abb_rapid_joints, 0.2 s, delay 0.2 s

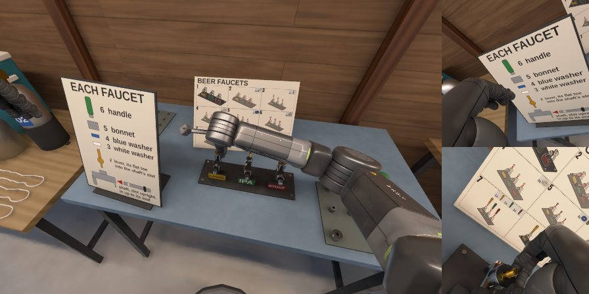R joints 62 24 -69 99 29 -96 77, 521 -93 126, 0 -1 -100, 96 -28 0, 2, tips 11 35 122, 16 58 124, 5 46 117, -10 42 56, -22 41 51. L joints 88 61 -36 127 86 -115 57, 340 267 424, 0 0 -100, -100 0 0, 96, tips 15 12 123, 21 -106 124, 4 -106 125, -13 -107 122, -28 -104 102. Torso joints 385. Base. Head -9 45. Camera 71 -16 619, 69 -11 -71, -16 -99 0
T_ROB_R: MoveAbsJ [62.1,24.5,-69.0,98.7,28.7,-95.7,77.3], vmax, fine, tool0;
T_ROB_R: g_MoveTo 2.0;
T_ROB_R: Set_thumb [10.7,34.8,121.6];
T_ROB_R: Set_index [16.0,58.0,123.9];
T_ROB_R: Set_middle [5.1,45.6,116.6];
T_ROB_R: Set_ring [-10.4,42.1,56.2];
T_ROB_R: Set_little [-21.8,41.4,51.1];
T_ROB_L: MoveAbsJ [88.1,61.1,-36.1,127.5,86.4,-115.1,57.1], vmax, fine, tool0;
T_ROB_L: g_MoveTo 96.0;
T_ROB_L: Set_thumb [15.1,12.0,123.1];
T_ROB_L: Set_index [21.1,-105.7,124.2];
T_ROB_L: Set_middle [4.0,-106.2,125.3];
T_ROB_L: Set_ring [-12.5,-106.9,121.5];
T_ROB_L: Set_little [-28.1,-104.4,102.2];
Set_torso [385.1];
Set_base [0.0,0.0,0.0];
Set_head [-9.4,45.5];

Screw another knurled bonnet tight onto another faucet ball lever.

T_ROB_R: MoveAbsJ [63.3,23.5,-70.2,97.7,29.5,-95.0,78.2], vmax, fine, tool0;
T_ROB_R: g_MoveTo 0.0;
T_ROB_R: Set_thumb [19.7,71.8,102.6];
T_ROB_R: Set_index [19.0,35.0,114.9];
T_ROB_R: Set_middle [5.1,38.6,115.6];
T_ROB_R: Set_ring [-10.7,42.4,55.9];
T_ROB_R: Set_little [-21.3,40.9,51.6];
T_ROB_L: MoveAbsJ [87.6,61.7,-35.9,127.5,86.4,-114.6,56.7], vmax, fine, tool0;
